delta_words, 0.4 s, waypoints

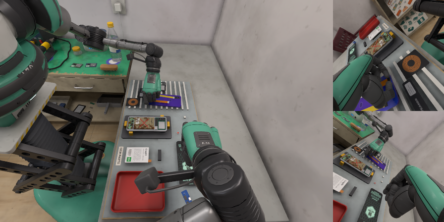R 72 357 192, -1 97 26, -1 -26 97, 0, tips 21 44 81, 18 47 124, 6 44 74, -10 40 66, -22 38 60. L -52 513 501, -1 100 -2, 6 3 100, 2, tips 17 -34 106, 18 -58 108, 7 -45 62, -10 -43 56, -22 -41 51. Base. Camera 538, 5 75 66, 100 -6 0

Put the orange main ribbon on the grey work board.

R right 0 tipaway 0t500500500i500501501m500500500r500500500l500500500 L right 0 open 2t500502500i500498500m500501501r500500500l500500500 B500500500
